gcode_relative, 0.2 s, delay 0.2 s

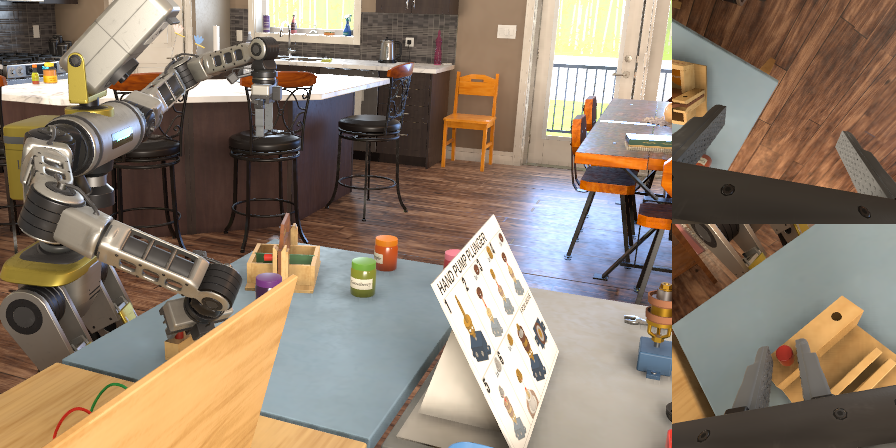R 343 -360 55, -51 57 -65, 74 67 0, 25. L 350 390 304, 0 0 -100, 0 100 0, 110. Base. Camera 744 -1573 629, -9 95 -28, 99 11 2

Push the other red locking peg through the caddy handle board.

T1 G91 G1 X0.1 Y0.1 Z0.0 A0.0 B0.0 C0.5 S0.0
